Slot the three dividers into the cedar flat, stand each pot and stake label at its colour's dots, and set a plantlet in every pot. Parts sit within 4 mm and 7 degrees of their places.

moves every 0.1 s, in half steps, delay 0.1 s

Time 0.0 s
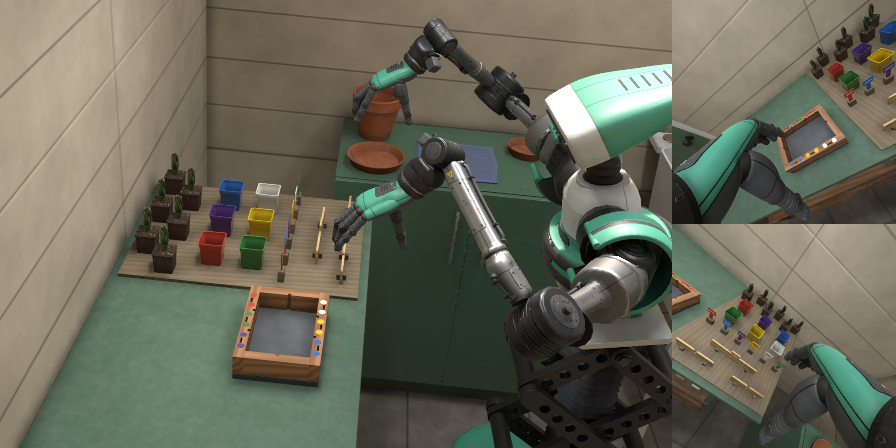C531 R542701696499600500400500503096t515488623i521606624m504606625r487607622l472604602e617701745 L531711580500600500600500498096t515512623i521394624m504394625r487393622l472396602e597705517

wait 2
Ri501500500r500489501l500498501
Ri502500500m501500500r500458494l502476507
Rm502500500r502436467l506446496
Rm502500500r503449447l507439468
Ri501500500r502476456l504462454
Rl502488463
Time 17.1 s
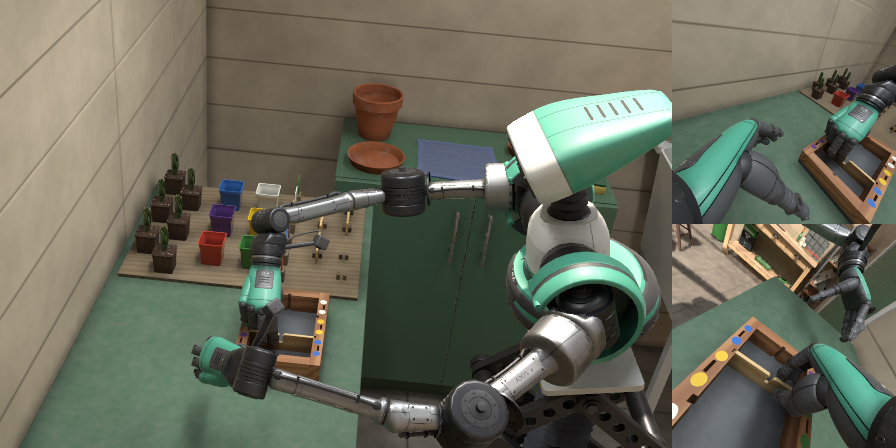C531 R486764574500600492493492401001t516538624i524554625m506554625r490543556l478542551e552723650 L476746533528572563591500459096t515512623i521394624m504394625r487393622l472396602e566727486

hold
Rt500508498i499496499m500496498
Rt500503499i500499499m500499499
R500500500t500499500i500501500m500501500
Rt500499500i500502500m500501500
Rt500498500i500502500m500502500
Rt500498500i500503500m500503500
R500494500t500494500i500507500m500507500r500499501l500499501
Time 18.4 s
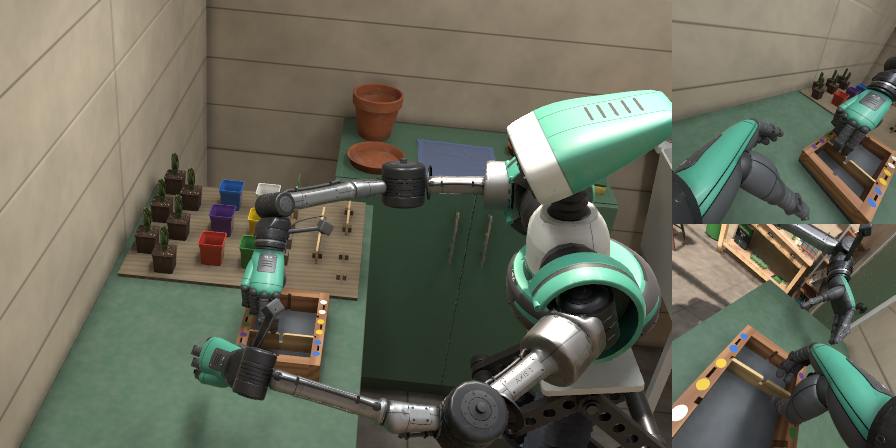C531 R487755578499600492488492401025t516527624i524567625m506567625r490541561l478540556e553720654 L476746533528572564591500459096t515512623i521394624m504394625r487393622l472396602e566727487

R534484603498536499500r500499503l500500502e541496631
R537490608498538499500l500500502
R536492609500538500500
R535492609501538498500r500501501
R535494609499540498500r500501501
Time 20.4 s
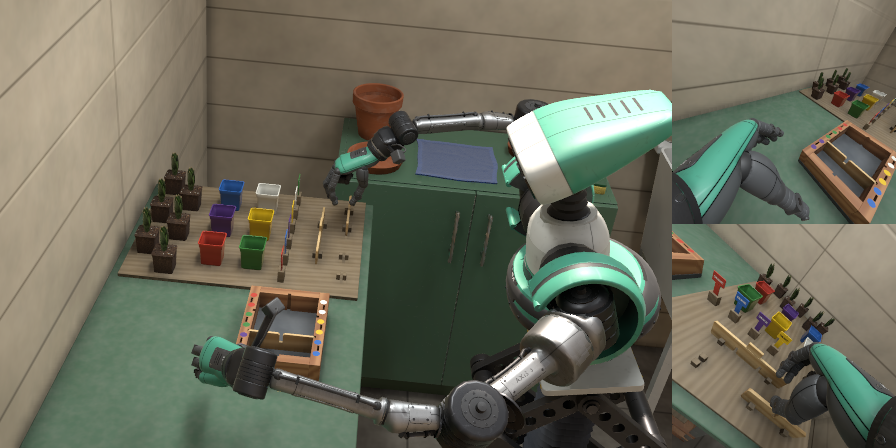C531 R524753694489599499401489499026t516526624i524567625m506567625r490540566l478540559e634709718 L476746533528572563591500459096t515512623i521394624m504394625r487393622l472396602e566727486

R518526557500520500500
R509520529501510498500
hold
hold
hold
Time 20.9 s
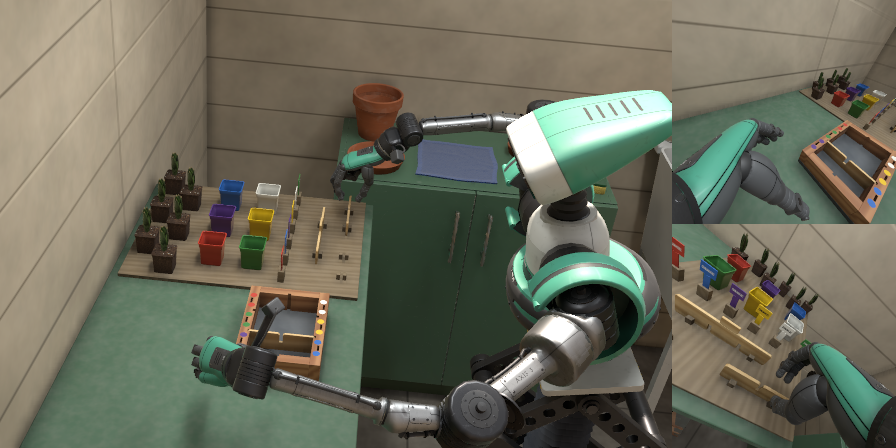C531 R528757704490599501401490511026t516526624i524567625m506567625r490540566l478540559e640708716 L476746533528572563591500459096t515512623i521394624m504394625r487393622l472396602e566727486

R499512502t499504500i500495500m500495500
R499524504
R499530502t500504500i500495500m500495500
R498528499t500504500i500495500m500495500
R500524500i500495500m500495500
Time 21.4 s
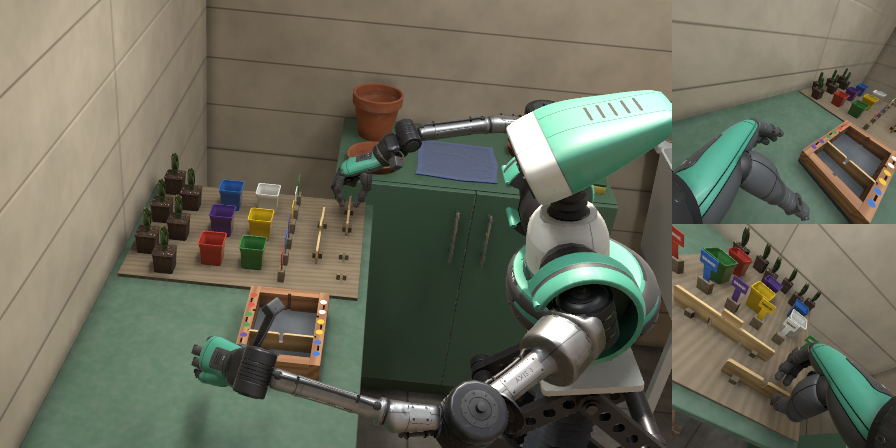C531 R527762705490599501401490511017t515530624i524562625m506562625r490540566l478540559e640708717 L476746533528572563591500459096t515512623i521394624m504394625r487393622l472396602e566727486

R500516500t500503500i500495500m500495500
R500506500t500504500i500494500m500495500
Rt500504500i500494500m500495500
Rt500504500i500494500m500495500
Rt500504500m500496500
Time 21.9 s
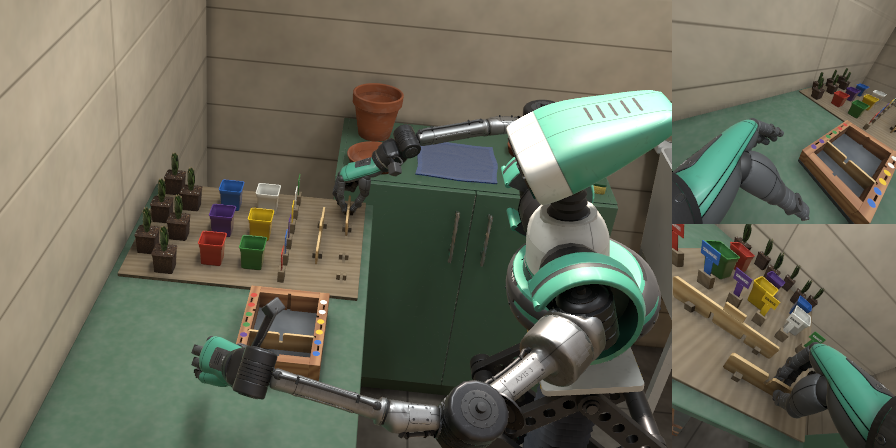C531 R527765705490599501401490511003t515535624i524553626m506554626r490540566l478540559e639708717 L476746533528572563591500459096t515512623i521394624m504394625r487393622l472396602e566727486

Rt500503499i499498499m500499499
R500496500t501507497i498497498m500498498r500500498l501500499
R500476500t501512496i498495498m499496497r500500497l501500497
R498454493500498500500i499495498
R489446466500486500500i499494498m500495498r500500497
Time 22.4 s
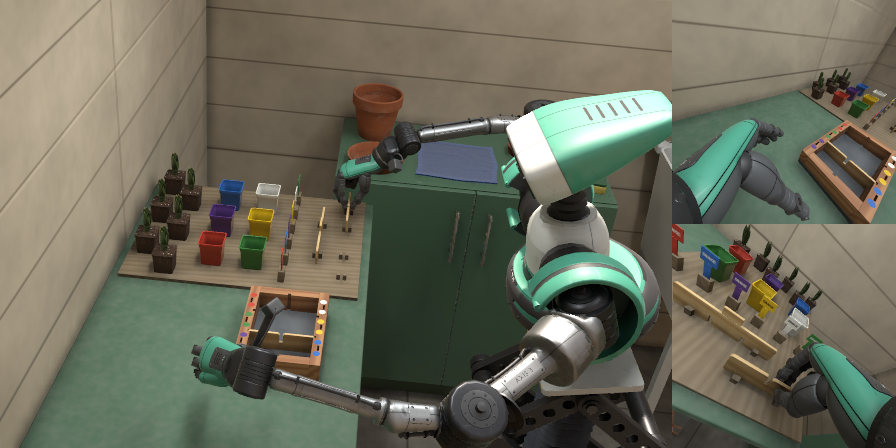C531 R527761704490599501401490511001t515537624i523552626m506553625r490540564l479540558e639708717 L476746533528572563591500459096t515512623i521394624m504394625r487393622l472396602e566728486

R478452436500474500500r500500497l501500498
R471462415498468499500l501501498
R469468407498464499500r500500497l501501498
R468474404499462498500l500500498
R468478406499462498500r500501497l500500498
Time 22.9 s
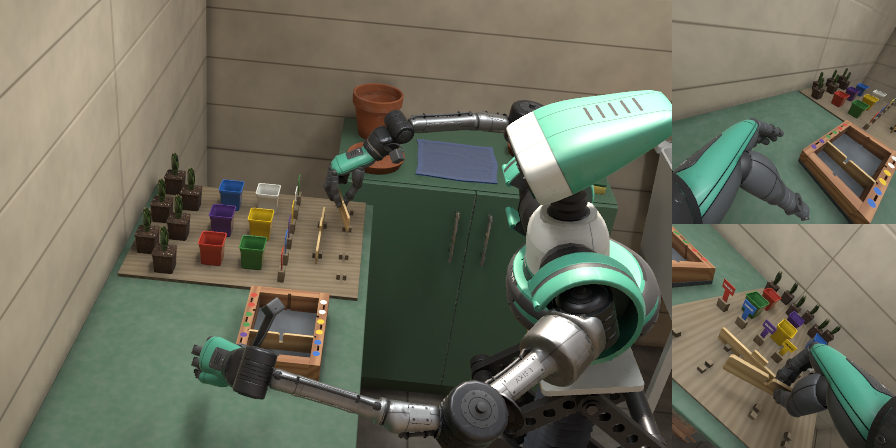C531 R520750685490600498402490485001t515537624i524552626m507553625r490540560l479540554e630710718 L476746533528572563591500459096t515512623i521394624m504394625r487393622l472396602e566727486

R468482406498462499500
R468484406498462499500r500501498l500501498
R468486404498462499500e419508486
R468486404498462499500e417504479
R468486406498464499500t502510497m499494497r499501499l500501499e414504472
